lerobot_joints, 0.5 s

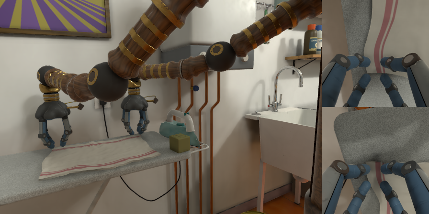R joints -50 54 33 40 -25 -88 -96, 699 270 917, 1 1 -100, -59 81 1, 37, tips 0 -28 179, 29 0 179, 0 28 179, -29 0 179. L joints 46 43 -29 62 20 -100 24, 712 620 917, 0 0 -100, -72 -70 1, 38, tips 0 29 179, 28 0 179, 0 -29 179, -28 0 179. Torso joints 501. Camera -236 591 1181, 88 -44 -15, -45 -89 -4
{"right_j1.pos": -50.2, "right_j2.pos": 54.2, "right_j3.pos": 32.5, "right_j4.pos": 39.9, "right_j5.pos": -25.4, "right_j6.pos": -88.1, "right_j7.pos": -95.9, "right_grip.pos": 19, "right_thumb_x.pos": 0.0, "right_thumb_y.pos": -28.4, "right_thumb_z.pos": 178.7, "right_index_x.pos": 28.9, "right_index_y.pos": 0.1, "right_index_z.pos": 178.5, "right_middle_x.pos": -0.1, "right_middle_y.pos": 28.3, "right_middle_z.pos": 178.6, "right_ring_x.pos": -28.5, "right_ring_y.pos": 0.0, "right_ring_z.pos": 178.8, "left_j1.pos": 45.9, "left_j2.pos": 42.5, "left_j3.pos": -29.3, "left_j4.pos": 61.8, "left_j5.pos": 19.7, "left_j6.pos": -99.9, "left_j7.pos": 24.2, "left_grip.pos": 19, "left_thumb_x.pos": 0.0, "left_thumb_y.pos": 28.7, "left_thumb_z.pos": 178.8, "left_index_x.pos": 28.4, "left_index_y.pos": 0.2, "left_index_z.pos": 179.0, "left_middle_x.pos": 0.0, "left_middle_y.pos": -28.8, "left_middle_z.pos": 179.0, "left_ring_x.pos": -28.4, "left_ring_y.pos": 0.4, "left_ring_z.pos": 179.0, "t1.pos": 500.7}

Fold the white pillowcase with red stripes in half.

{"right_j1.pos": -48.8, "right_j2.pos": 55.1, "right_j3.pos": 32.1, "right_j4.pos": 34.6, "right_j5.pos": -25.6, "right_j6.pos": -84.2, "right_j7.pos": -93.9, "right_grip.pos": 19, "right_thumb_x.pos": 0.0, "right_thumb_y.pos": -28.7, "right_thumb_z.pos": 178.8, "right_index_x.pos": 29.2, "right_index_y.pos": 0.1, "right_index_z.pos": 178.7, "right_middle_x.pos": -0.1, "right_middle_y.pos": 28.7, "right_middle_z.pos": 178.8, "right_ring_x.pos": -28.9, "right_ring_y.pos": 0.0, "right_ring_z.pos": 178.9, "left_j1.pos": 45.3, "left_j2.pos": 42.2, "left_j3.pos": -29.2, "left_j4.pos": 59.2, "left_j5.pos": 19.3, "left_j6.pos": -97.0, "left_j7.pos": 23.7, "left_grip.pos": 19, "left_thumb_x.pos": 0.0, "left_thumb_y.pos": 28.5, "left_thumb_z.pos": 178.8, "left_index_x.pos": 28.8, "left_index_y.pos": 0.3, "left_index_z.pos": 179.2, "left_middle_x.pos": 0.0, "left_middle_y.pos": -28.9, "left_middle_z.pos": 178.5, "left_ring_x.pos": -29.2, "left_ring_y.pos": 0.2, "left_ring_z.pos": 178.2, "t1.pos": 500.7}
